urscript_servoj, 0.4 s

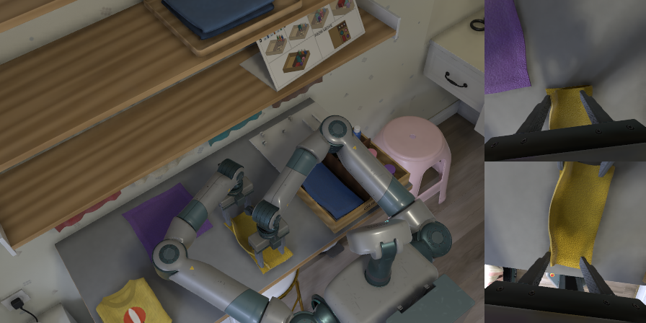R joints 114 -1 -95 111 -69 77 -71, 388 125 36, -1 0 -100, 0 -100 0, 74. L joints 102 30 -90 101 -79 94 -109, 591 121 35, 0 0 -100, 0 -100 0, 74. Torso joints 548. Base. Camera -320 573 1588, 55 -30 -78, -57 -82 -8
servoj([1.9908, -0.0210, -1.6533, 1.9353, -1.1987, 1.3479, -1.2458]) # right
rq_move(108) # right
servoj([1.7734, 0.5285, -1.5658, 1.7663, -1.3813, 1.6389, -1.8990]) # left
rq_move(108) # left
set_torso([0.548])
set_base([0.000, 0.000, 0.0000])

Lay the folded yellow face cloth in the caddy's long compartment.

servoj([1.9914, -0.0405, -1.6464, 1.9142, -1.2026, 1.3449, -1.2432]) # right
servoj([1.7764, 0.5537, -1.5620, 1.7752, -1.3782, 1.6458, -1.9144]) # left
set_base([0.000, 0.000, 0.0001])
